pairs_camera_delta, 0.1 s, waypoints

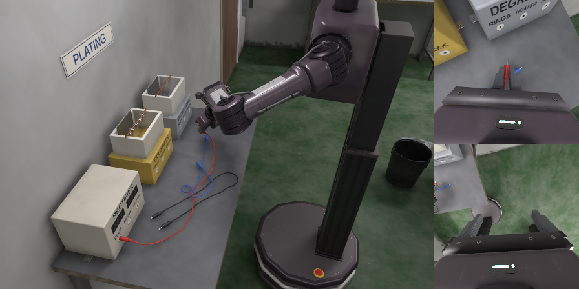R 139 -614 1543, 1 78 62, 32 -59 74, 110. L -62 -65 1447, -35 46 81, 70 -45 56, 11. Base. Camera 925, -1 -78 -62

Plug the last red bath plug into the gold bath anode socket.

R: position x=+0 y=+1 z=+0 rotation rx=+0.1 ry=+0.0 rz=+0.0 | L: position x=-31 y=+20 z=-26 rotation rx=-0.2 ry=-10.5 rz=-8.4 grip=-11 | base forward=+0 left=+0 turn_left=+0.0
